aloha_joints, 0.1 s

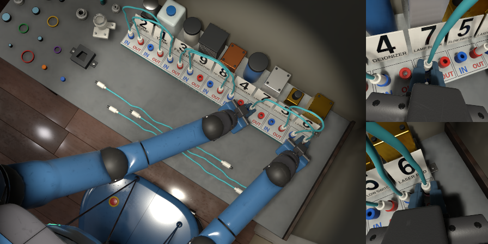R joints 15 7 81 -1 -41 1, 624 -361 60, 71 -20 -67, -27 -96 0, 15. L joints -36 26 54 -12 -34 16, 629 -154 60, 65 -33 -68, -46 -89 0, 13. Torso joints 730. Base. Camera 274 -115 1497, 14 9 -99, 52 -86 0
[-0.631, 0.457, 0.939, -0.204, -0.591, 0.272, 0.13, 0.258, 0.122, 1.417, -0.013, -0.707, 0.017, 0.16, 0.730, 0.000, 0.000, 0.000]

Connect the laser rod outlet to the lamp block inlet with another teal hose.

[-0.631, 0.461, 0.932, -0.201, -0.591, 0.271, 0.29, 0.258, 0.127, 1.403, -0.015, -0.698, 0.018, 0.30, 0.731, 0.000, 0.000, 0.000]
